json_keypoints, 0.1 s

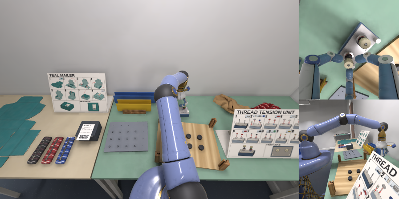R 599 -276 82, -1 -1 -100, -97 23 1, 33, tips 0 -25 132, 21 13 132, -21 13 132. Base. Camera 18 126 789, 69 -22 -69, -31 -95 0
{"arm": {"points": [600.0, -274.6, 201.5, 624.8, -281.6, 81.3, 572.8, -269.4, 81.7], "thumb": [0.0, -24.9, 132.3], "index": [20.5, 12.6, 132.2], "middle": [-21.4, 13.3, 132.2]}, "base": [0.0, 0.0, 0.000]}

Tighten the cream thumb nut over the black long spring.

{"arm": {"points": [600.2, -274.2, 202.2, 625.2, -269.4, 81.9, 572.8, -281.2, 82.5], "thumb": [0.0, -25.4, 132.3], "index": [20.3, 12.3, 132.2], "middle": [-21.8, 13.3, 132.4]}, "base": [-0.1, 0.0, 0.000]}
